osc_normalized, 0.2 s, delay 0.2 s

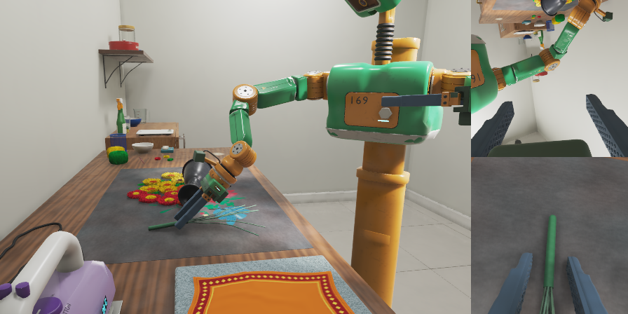R 486 -347 24, 51 -49 -71, -67 -74 3, 38. L 365 109 328, -28 -96 -7, 96 -28 1, 80. Camera 1048 221 355, -80 -57 -21, -58 81 1

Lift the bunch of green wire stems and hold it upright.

[0.000, 0.000, 0.000, 0.000, 0.000, 0.000, 0.06, 0.000, 0.000, 0.000, 0.000, 0.000, 0.000, -1.00]
